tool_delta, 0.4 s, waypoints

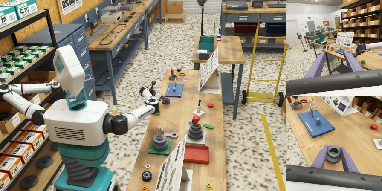R 108 1139 1837, 64 60 48, 60 0 -80, 43. L -434 851 1714, 80 9 59, 59 1 -81, 60. Base. Camera 1203, -3 51 86, 100 7 0

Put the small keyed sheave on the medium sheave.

R631533428536501472491 L500500500 B500500500
